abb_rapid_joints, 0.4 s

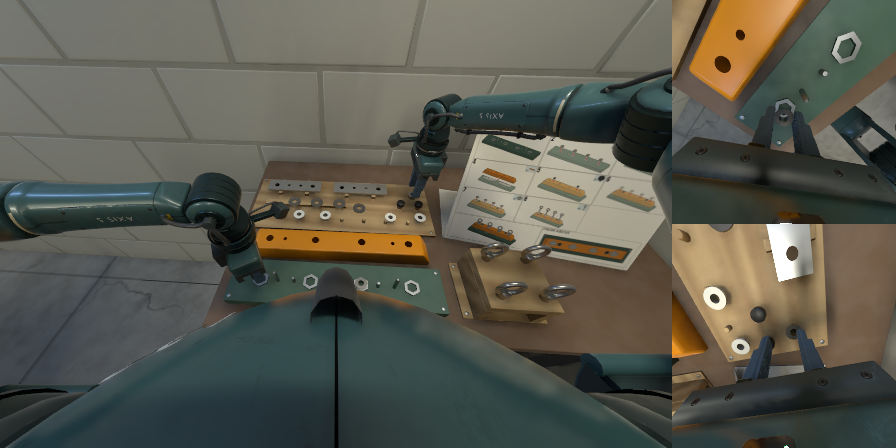R joints 98 28 -121 68 -71 68 -54, 571 -220 900, -1 0 -100, 100 -5 -1, 36. L joints 78 51 -94 132 -105 85 18, 317 165 903, 0 0 -100, -90 -43 0, 25. Torso joints 412. Base. Head 0 52. Camera 105 0 1333, 62 0 -79, 0 -100 0
T_ROB_R: MoveAbsJ [98.0,28.3,-121.4,67.5,-71.2,68.2,-53.8], vmax, fine, tool0;
T_ROB_R: g_MoveTo 35.7;
T_ROB_L: MoveAbsJ [78.0,51.2,-94.3,132.0,-104.7,85.0,17.5], vmax, fine, tool0;
T_ROB_L: g_MoveTo 24.9;
Set_torso [412.0];
Set_base [0.0,0.0,0.0];
Set_head [0.1,52.0];

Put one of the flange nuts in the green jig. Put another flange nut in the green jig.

T_ROB_R: MoveAbsJ [96.9,27.2,-120.8,63.0,-70.7,68.8,-55.7], vmax, fine, tool0;
T_ROB_L: MoveAbsJ [77.9,51.2,-94.3,132.2,-104.7,85.0,17.7], vmax, fine, tool0;
T_ROB_L: g_MoveTo 16.3;
Set_base [0.2,0.0,0.0];
Set_head [0.2,51.9];
